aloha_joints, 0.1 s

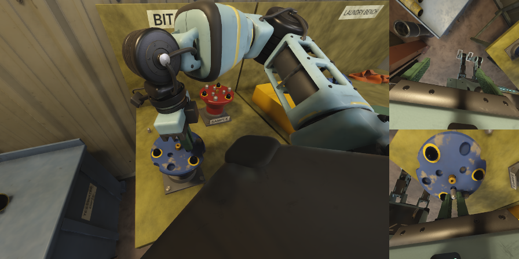R joints 145 46 -95 127 -61 100 -135, 349 -203 172, -19 -15 -97, 60 -80 1, 13. L joints 36 133 36 113 -33 100 -138, 315 296 384, 0 0 -100, 0 -100 0, 110. Torso joints 337. Base. Head -47 46. Camera 192 -59 439, 48 -51 -72, -73 -68 0
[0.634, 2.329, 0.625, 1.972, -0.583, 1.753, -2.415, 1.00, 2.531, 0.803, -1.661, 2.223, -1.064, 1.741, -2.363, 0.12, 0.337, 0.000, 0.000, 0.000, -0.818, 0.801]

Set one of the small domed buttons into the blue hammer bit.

[0.634, 2.329, 0.625, 1.971, -0.583, 1.752, -2.415, 1.00, 2.520, 0.807, -1.665, 2.229, -1.077, 1.735, -2.363, 0.00, 0.337, 0.000, 0.000, 0.000, -0.818, 0.801]
